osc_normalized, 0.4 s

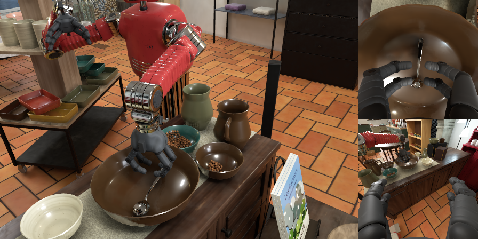R 505 -7 323, 47 79 -40, 86 -52 -1, 126, tips 18 -74 147, 18 74 147, -18 74 147, -18 -74 147. L 662 567 77, -2 -3 -100, -37 93 -2, 22, tips 18 19 131, 18 -19 130, -18 -19 130, -18 19 130. Camera 1085 1054 619, -64 -57 -51, -64 77 -5

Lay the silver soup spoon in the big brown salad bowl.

[0.000, 0.000, 0.000, 0.000, 0.000, 0.000, -1.00, 0.000, 0.000, 0.000, 0.000, 0.000, 0.000, 0.000, 0.000, 0.000, 0.000, 0.000, 0.000, -0.107, -0.053, 0.363, 0.126, -0.207, -0.001, 0.65, 0.000, 0.000, 0.000, 0.000, 0.000, 0.000, 0.000, 0.000, 0.000, 0.000, 0.000, 0.000]
